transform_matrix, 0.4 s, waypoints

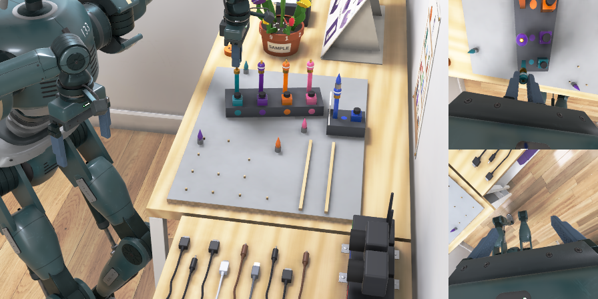R 369 -195 1089, 0 0 -100, 0 -100 0, 110. L 263 463 949, -2 2 -100, 41 -91 -3, 17. Base. Camera 1330 -985 1967, -49 64 -59, 80 60 -1
right matrix: 1.000 0.000 0.000 0.369 0.000 -1.000 0.000 -0.195 0.000 0.000 -1.000 1.089; gripper: 0.110
left matrix: 0.913 0.407 -0.022 0.263 0.408 -0.913 0.020 0.463 -0.012 -0.027 -1.000 0.949; gripper: 0.017
base: 0.000 0.000 0.000

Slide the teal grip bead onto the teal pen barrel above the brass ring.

right matrix: 1.000 0.000 0.000 0.368 0.000 -1.000 -0.001 -0.195 0.000 0.001 -1.000 1.089
left matrix: 0.914 0.406 -0.015 0.262 0.406 -0.914 -0.004 0.463 -0.015 -0.003 -1.000 0.947; gripper: 0.000
